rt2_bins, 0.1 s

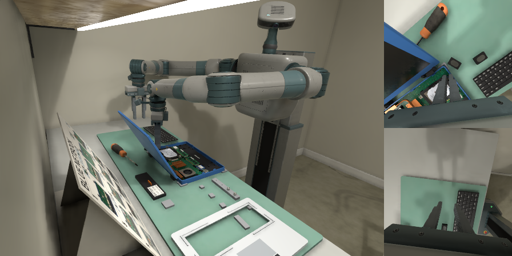R 547 -390 103, 0 0 -100, -100 2 0, 38. L 562 -128 43, 0 0 -100, -48 -88 0, 8. Base. Camera 955 699 462, -54 -77 -34, -83 55 6

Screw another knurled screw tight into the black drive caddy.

0 128 128 128 128 128 128 179 128 128 128 128 128 85 254 128 128 128
